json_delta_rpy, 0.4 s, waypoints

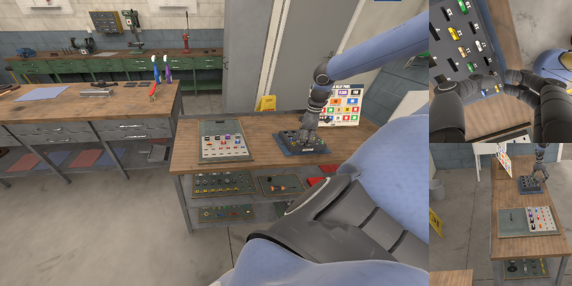R 342 -813 77, -7 4 -100, -57 82 7, 12, tips 0 -18 159, 15 16 160, -15 16 160. Base. Head -37 40. Camera 120 -61 611, 61 -46 -65, -61 -80 0

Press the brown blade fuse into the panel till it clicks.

{"arm": {"position": {"x": 0.3, "y": 0.0, "z": -9.6}, "rotation": {"roll": 0.2, "pitch": 0.1, "yaw": 0.1}, "index": {"index_x": 0.0, "index_y": 0.1, "index_z": -0.1}, "middle": {"middle_x": 0.0, "middle_y": -0.4, "middle_z": -0.5}}, "head": {"pan": 0.1, "tilt": 0.0}}
